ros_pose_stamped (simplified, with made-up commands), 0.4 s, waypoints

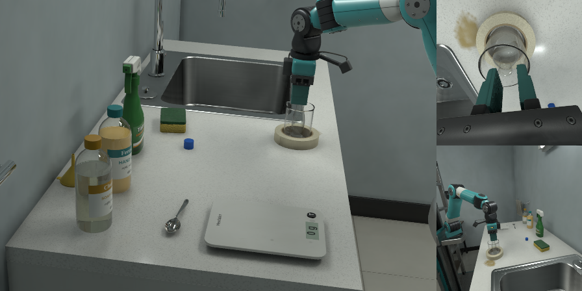R 598 -435 119, 0 0 -100, 0 100 0, 23. Camera 670 1034 647, 7 -90 -42, -99 -11 7
pose: {position: {x: 0.5980, y: -0.4346, z: 0.1189}, orientation: {x: 0.000, y: 1.000, z: -0.001, w: 0.001}}
gripper: {position: 0.0231}

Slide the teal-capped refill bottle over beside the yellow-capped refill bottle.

pose: {position: {x: 0.6379, y: -0.3977, z: 0.1496}, orientation: {x: 0.142, y: 0.987, z: -0.016, w: 0.074}}
